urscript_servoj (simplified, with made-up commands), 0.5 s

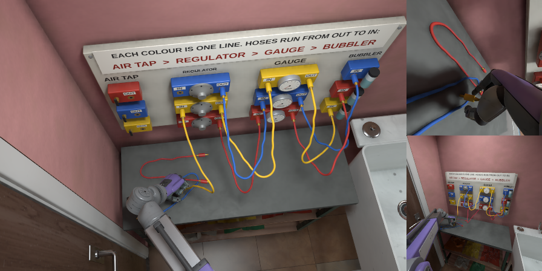R joints -24 77 149 -44 -80 54, 653 132 32, -28 -39 -88, 86 -51 -5, 11, tips 15 26 122, 15 69 123, 6 36 86, -9 32 79, -18 32 70. Torso joints 686. Base. Camera 327 128 1277, 38 -9 -92, -24 -97 0
servoj([-0.4272, 1.3387, 0.149, -0.7661, -1.3930, 0.9487])
rq_move(224)
set_thumb([0.015, 0.026, 0.122])
set_index([0.015, 0.069, 0.123])
set_middle([0.006, 0.036, 0.086])
set_ring([-0.009, 0.032, 0.079])
set_little([-0.018, 0.032, 0.070])
set_torso([0.686])
set_base([0.000, 0.000, 0.0000])

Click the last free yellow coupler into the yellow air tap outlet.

rq_move(255)
set_thumb([0.015, 0.036, 0.122])
set_index([0.016, 0.064, 0.122])
set_ring([-0.009, 0.031, 0.078])
set_base([0.000, 0.000, 0.0002])
